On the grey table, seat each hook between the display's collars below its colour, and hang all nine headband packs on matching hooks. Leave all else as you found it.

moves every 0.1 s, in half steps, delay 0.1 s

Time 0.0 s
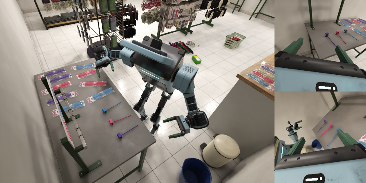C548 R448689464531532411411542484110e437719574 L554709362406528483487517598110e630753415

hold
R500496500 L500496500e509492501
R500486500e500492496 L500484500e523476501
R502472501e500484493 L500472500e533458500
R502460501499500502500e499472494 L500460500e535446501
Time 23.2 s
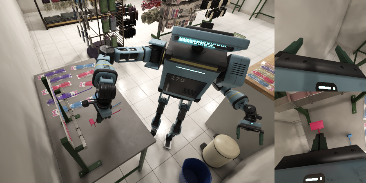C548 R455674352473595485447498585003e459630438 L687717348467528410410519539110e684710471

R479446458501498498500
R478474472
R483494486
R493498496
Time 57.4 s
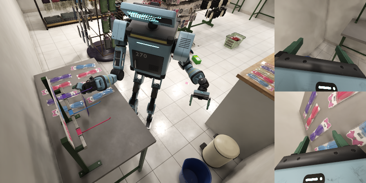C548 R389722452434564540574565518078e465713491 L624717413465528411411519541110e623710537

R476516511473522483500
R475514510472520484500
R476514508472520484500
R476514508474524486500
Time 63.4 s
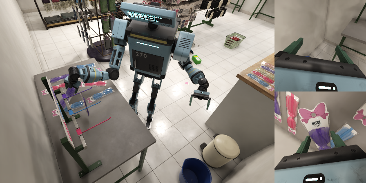C548 R375727454463593507590538479068e456708486 L624717413465528411411519541110e623709537

R527478491520468510500
R527480491520470510500
R525482490520470510500
R526482488521470511500
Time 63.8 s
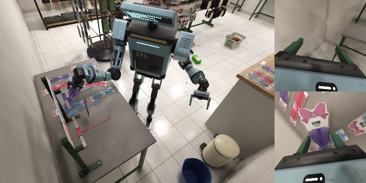C548 R381723452454588511589546507068e459711489 L624717413465528411411519541110e623709537

R528482489521470511500
R528482489520470510500e527508503
R528482489521470511500e537506498
R529480488520470513500e530508505
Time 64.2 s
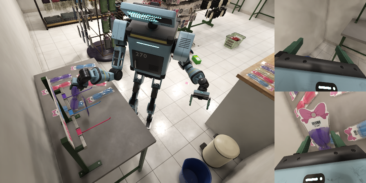C548 R387719449444582513580549534068e462713491 L624717413465528411411519541110e623710537

R532480487520470513500
R532480487519470512500
R532482487519470512500
R535480487520468513500
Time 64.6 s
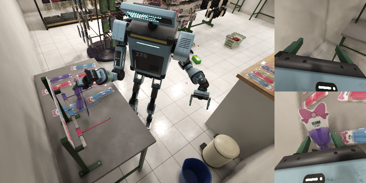C548 R394714446434574511564549559068e467715494 L624717413465528411411520541110e623710537

R537480486520470513500
R539480484519470515500
R539480484519470515500
R541478484519470515500
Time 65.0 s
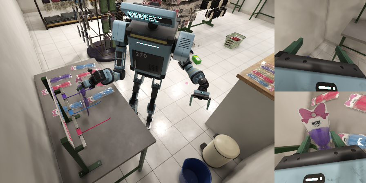C548 R402710443424565505543544578068e469718498 L624717413465528411411519541110e623710537

R544478483519470515500e516508515
R545478481518470516500e533506512
R545476479516470515500e530506512
R545474479516468515500
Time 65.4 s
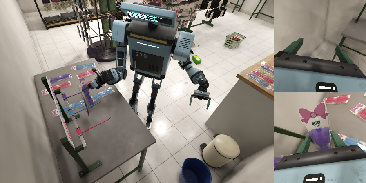C548 R412705439417556496520536591068e473720501 L624717413465528411411520541110e623710537

R547474478515468517500
R548476476515470517500
R549472472515470517500
R550470470515468517500
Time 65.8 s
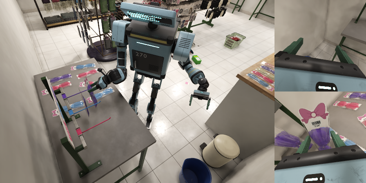C548 R422699434414547482494525597068e475721504 L624717413465528411411519541110e623710537

R552472471514468516500
R553472470514468516500
R552468467513468518500
R552468467511468519500
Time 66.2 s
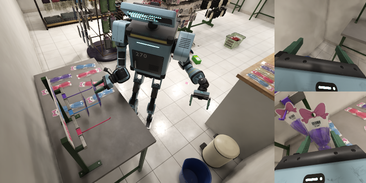C548 R433693427415539466468512594068e474721505 L624717413465528411411519541110e623709537

R549470467509468520500
R542472468505472518500
R520480472502482511500
R498490477500490507500
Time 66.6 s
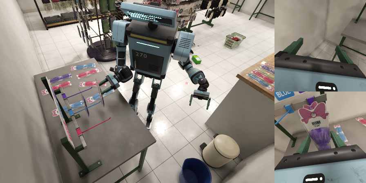C548 R443686420419530450448501585068e472721504 L624717413465528411411519541110e623709537

R493498486
R496500495500498500500
hold
hold
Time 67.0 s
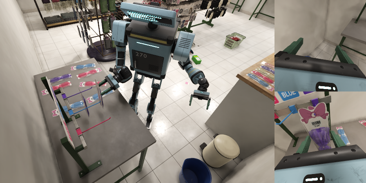C548 R442686418420529448445500584068e470720503 L624717413465528411411519541110e623709537

R489508491500502500500
R477514480
R474514478
R476510482
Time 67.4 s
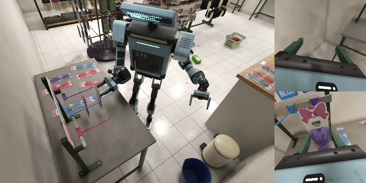C548 R439688415419529449446500584068e469720502 L624717413465528411411519541110e623709537

R481506488
R485504490
R488502492
R490504494
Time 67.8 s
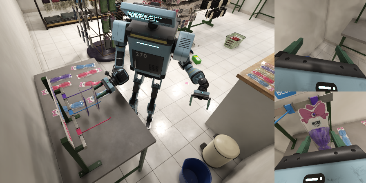C548 R435689412419529448446500584068e467719502 L624717413465528411411519541110e623709537

R492506495
R492508495
R488506492
R485502490
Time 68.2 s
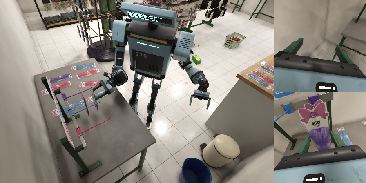C548 R433690411419529449446500584068e466719501 L624717413465528411411519541110e623709537

R473500483
R461502475
R463504476
R471504482
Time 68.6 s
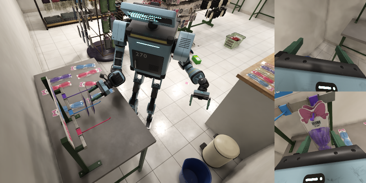C548 R426690407419529449446500584068e463718500 L624717413465528411411519541110e623709537

R485502490
hold
hold
hold
R500500500502500501511
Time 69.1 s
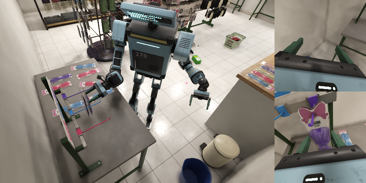C548 R423691405419529448446500584068e461717498 L624717413465528411411519541110e623709537

hold
hold
hold
R510500506
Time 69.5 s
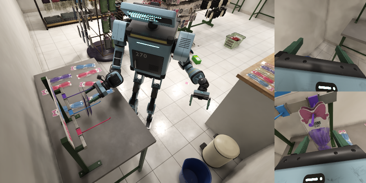C548 R423691405419529449446499584079e461717498 L624717413465528411411519541110e623709537

R525500516498500499500
R533504533499500497500
R532510558503502495500
R510520577505502492500
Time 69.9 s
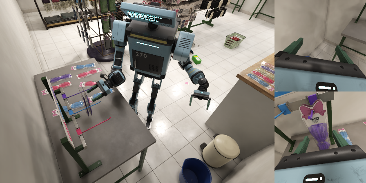C548 R429691411420530449446500584079e463718501 L624717413465528411411519541110e623709537

R476528586506504487500
R450534589507506485500
R442536587508506484500
R442536587508506484500e487514565
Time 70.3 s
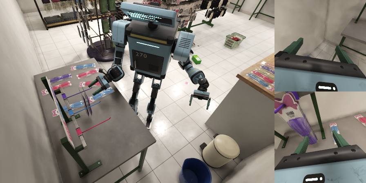C548 R423698429422540453449501586079e462723514 L624717413465528411411519541110e623709537

R442534587508506484500e487512565
R442534587510506485500e483508567
R442532587509506487500e482502569
R445532586507506485500e484500570
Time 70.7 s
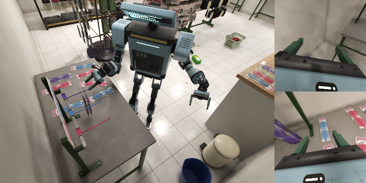C548 R411705448425552458452501588079e459726528 L624717413465528411411519541110e623710537

R446534589508506484500e485498571
R447532590507506485500e488496571
R446530591507506485500e491492570
R448532593509504487500e494490569
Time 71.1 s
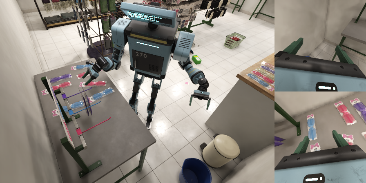C548 R399712467430562464456502590079e456725544 L624718413465528411411519541110e623709537

R452528593509504487500e496486569
R456528595507506485500e500484567
R455524597507506485500e498478570
R458526599507504485500e486464586
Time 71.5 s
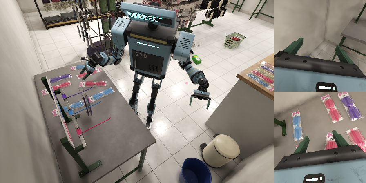C548 R389718488436571469459502591079e455722559 L624717413465528411411519541110e623710537

R461524598507504485500e488460585
R460522600507504485500e498464574
R460520600507504485500e494454577
R462522599507506485500e494452572
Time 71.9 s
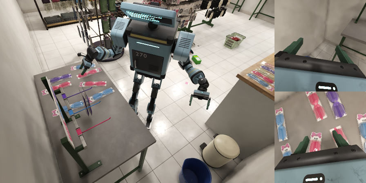C548 R380723509444579475462502592079e453715577 L624717413465528411411519541110e623709537

R462520599507506485500e494448569
R461522601508506484500e492446564
R461520601508504484500e486436562
R462518599508506484500e486436555
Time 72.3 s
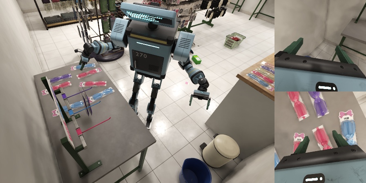C548 R372727531453586481465502594079e452704592 L624717413465528411411519541110e623710537

R462520599510506485500e487446542
R462520597509506487500e485444538
R464522593507506485500e483450530
R469524570505504489500e486470515
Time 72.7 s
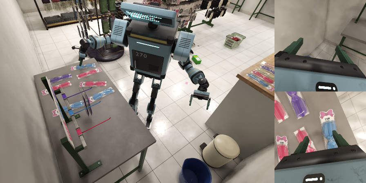C548 R364732552462592488469500595079e449691602 L624718413465528411411519541110e623709537

R477528535502502494500
R489526510
R494512501503500499500
hold
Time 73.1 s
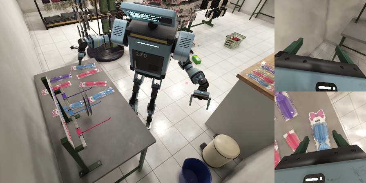C548 R360737559466594489470500596079e446687603 L624717413465528411411519541110e622709537

hold
hold
R494514494e492492502
R488530490e482484503
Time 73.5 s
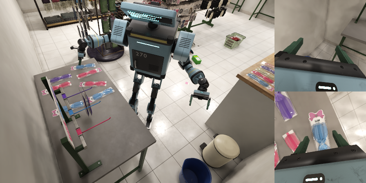C548 R360737559466594490470499596079e446687603 L624717413465528411411519541110e622709537

R480544490
R480550490
R484544492e480500490
R489534495e481488497
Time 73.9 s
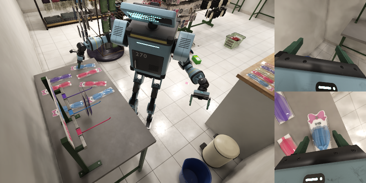C548 R356747557466594490470500596079e441687601 L624717413465528411411520541110e623710537

R494518498e489486502
hold
hold
R500500500500500500497
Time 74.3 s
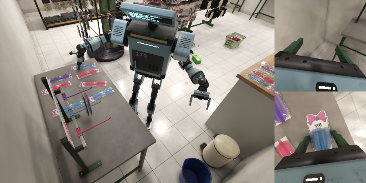C548 R354750556466594490470499595079e438684601 L624717413465528411411519541110e623709537

hold
R500500500500500500497
hold
R500500500500500500497
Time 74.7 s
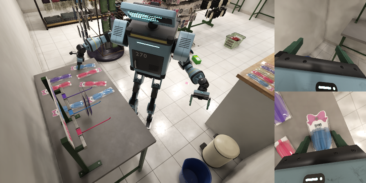C548 R354750556466594490470500595074e438684601 L624717413465528411411519541110e623709537

hold
R500500500500500500497
hold
hold
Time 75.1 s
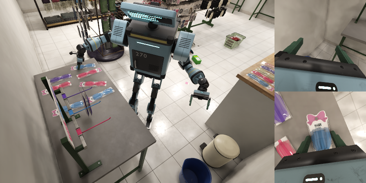C548 R354750556466594490470499595069e438684601 L624717413465528411411519541110e623709537

R500500500500500500497
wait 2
R500480500
R502458494499500502500
R515448465497500508500
R529450436496498514500
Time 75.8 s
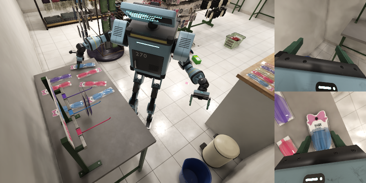C548 R354746556466593490470500595068e438683602 L624717413465528411411519541110e623709537

R538452415494496517500
R541456405493496519500e515528491
R541460405493498519500
R543460404492498521500
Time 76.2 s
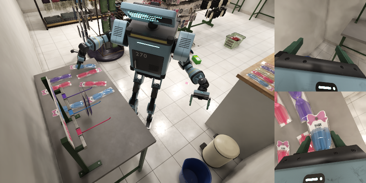C548 R362735539455588485468500595068e442685602 L624717413465528411411519541110e623709537

R543460404492496521500
R545462403492496521500
R544464405492496521500e489538462
R545466403492496521500e484542454
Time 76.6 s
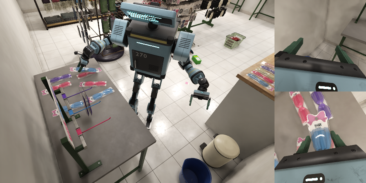C548 R371727519442579479467500594068e441692597 L624717413465528411411519541110e623710537

R547470404493496522500e477538447
R549470405493496522500e474538441
R550470404492496523500e477542433
R551472405490496522500e479542425
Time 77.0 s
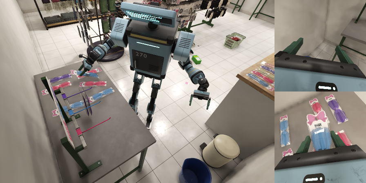C548 R382720498431567474464500593068e436700586 L624717413465528411411520541110e623709537

R554472404490494522500e485542419
R559474407490494522500e495544416
R563474409489494524500e507544414
R567472414489496524500
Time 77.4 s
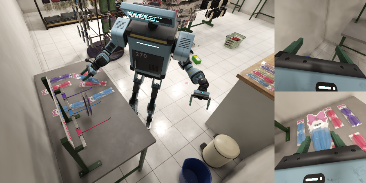C548 R393714477421552467461499592068e433710569 L624717413465528411411520541110e623710537

R570472417489494524500
R573472419488494523500
R577472424486494522500
R579472425486494522500
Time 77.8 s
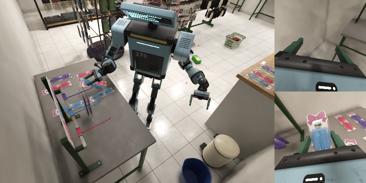C548 R408708459415534461458500591068e438718550 L624717413465528411411519541110e623710537

R576474425488494523500
R578472422488494523500
R575472420486494522500
R572474418486494522500
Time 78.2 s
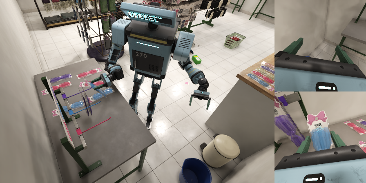C548 R425702443412516455455501589068e447723533 L624717413465528411411520541110e623710537

R570474417488494523500
R569474414488494523500
R565476413487494525500
R563476409487494525500
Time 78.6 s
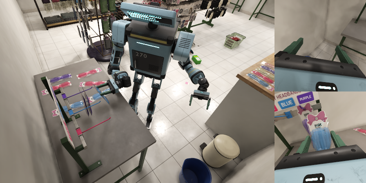C548 R440696424413496452451501587068e455723516 L624717413465528411411520541110e623710537

R560476410488494523500
R560478410488494523500
R556480412486496522500
R549480420487496520500
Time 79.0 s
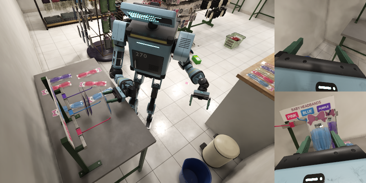C548 R454691405417475450448500586068e463717499 L624717413465528411411520541110e623710537

R525486438493496515500
R499496461498498506500
R490500482
hold
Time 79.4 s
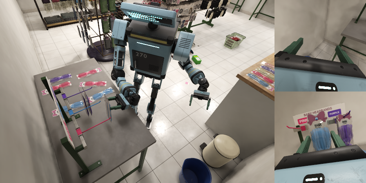C548 R460688391421463450447500585068e468710487 L624717413465528411411519541110e623710537

R500500500500498500500
hold
R497500498
R489496488
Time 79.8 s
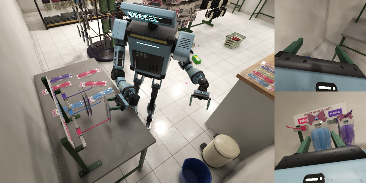C548 R459688390422463450446500584068e467710487 L624717413465528411411519541110e623710537

R480490480
R478488479
R477490483
R480496487
